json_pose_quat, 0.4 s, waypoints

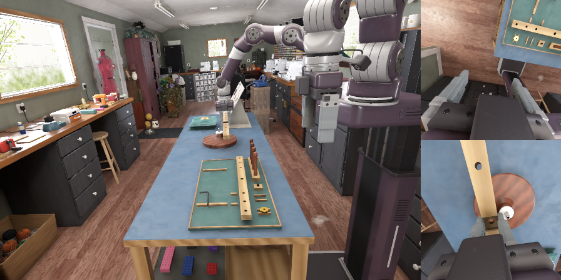R 485 -370 122, -1 0 -100, 100 1 -1, 30. L 281 386 314, 0 0 -100, 0 -100 0, 94. Base. Camera 472 894 484, 8 -94 -34, -100 -6 -7
{"right": {"position": [0.485, -0.370, 0.122], "rotation": [0.004, -0.704, -0.710, 0.003], "gripper": 0.030}, "left": {"position": [0.281, 0.386, 0.314], "rotation": [0.000, 1.000, 0.000, -0.001], "gripper": 0.094}, "base": [0.000, 0.000, 0.000]}

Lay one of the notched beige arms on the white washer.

{"right": {"position": [0.520, -0.385, 0.116], "rotation": [0.009, -0.704, -0.710, -0.011], "gripper": 0.019}}
